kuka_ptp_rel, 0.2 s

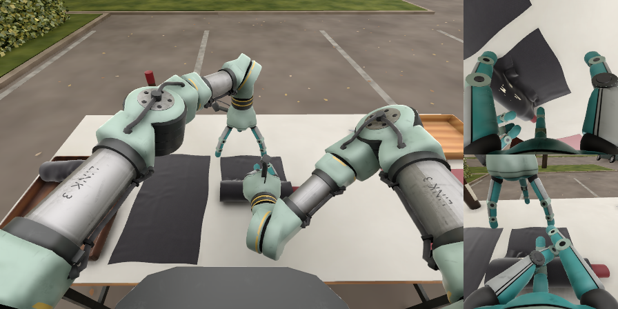R joints 87 14 -130 129 59 -146 -52, 522 -73 940, 97 -1 -24, -14 -86 -50, 30, tips 0 34 129, 13 12 156, -15 8 156. L joints 91 -10 -105 30 -108 100 9, 632 -28 915, -1 0 -100, 100 0 -1, 142, tips 0 82 146, 71 -41 147, -71 -41 146. Torso joints 359. Base. Head 0 45. Camera 109 0 1396, 70 0 -71, 0 -100 0

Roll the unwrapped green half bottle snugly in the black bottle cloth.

R: PTP_REL {A1 -2.13, A2 0.03, A3 0.76, A4 -1.84, A5 -3.05, A6 1.44, A7 -2.67}
R: GRIP(30.3)
L: PTP_REL {A1 -1.47, A2 -3.70, A3 -0.41, A4 -6.51, A5 0.10, A6 0.22, A7 -2.71}
